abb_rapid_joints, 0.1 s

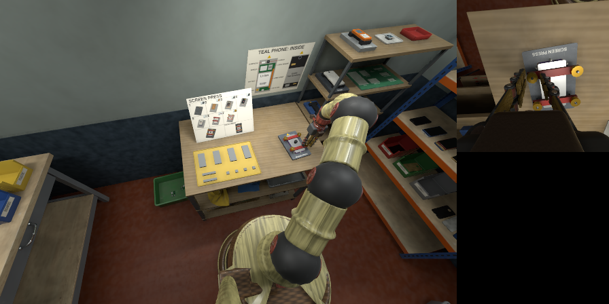R joints 34 48 22 65 0 45 141, 626 -402 64, 0 0 -100, -9 100 0, 34. Torso joints 288. Base. Camera 48 178 967, 53 -6 -84, -11 -99 0
MoveAbsJ [34.0,47.6,22.3,64.9,-0.1,44.8,140.9], vmax, fine, tool0;
g_MoveTo 34.2;
Set_torso [288.5];
Set_base [0.0,0.0,0.0];

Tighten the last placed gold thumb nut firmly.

MoveAbsJ [34.1,47.6,22.4,64.8,0.1,44.8,111.1], vmax, fine, tool0;
Set_base [0.1,-0.1,0.0];
